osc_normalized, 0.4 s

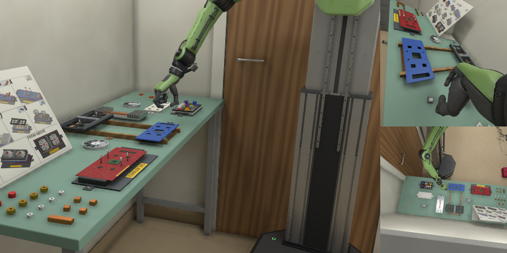R 178 -613 65, -3 9 -100, 81 -59 -7, 15, tips 18 26 106, 17 68 108, 6 43 74, -10 40 66. Base. Camera 1563 153 454, -87 -41 -28, -44 90 3

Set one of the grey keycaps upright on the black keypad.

[-0.041, 0.035, -0.270, -0.125, -0.050, 0.026, 0.69, 0.000, 0.000, 0.000, 0.000, 0.000, 0.000, 0.000, 0.000, 0.000, 0.000, 0.000, 0.000, 0.000, 0.000, 0.000]
